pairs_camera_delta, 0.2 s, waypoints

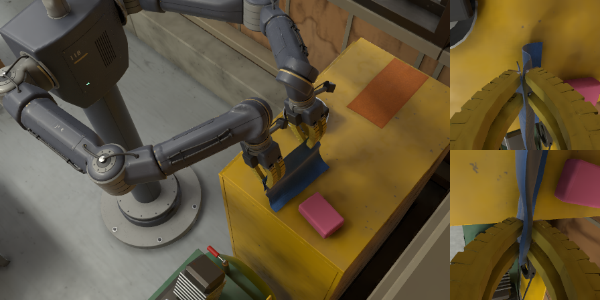R 122 79 1252, 27 64 72, 66 43 -62, 3. L 238 -27 1303, 27 64 72, 66 42 -62, 1. Camera 1237, -7 -50 -87

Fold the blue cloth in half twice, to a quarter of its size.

R: position x=-15 y=-2 z=+31 rotation rx=+5.5 ry=-5.0 rz=+2.5 grip=+2 | L: position x=-16 y=-1 z=+31 rotation rx=+5.9 ry=-5.4 rz=+2.7
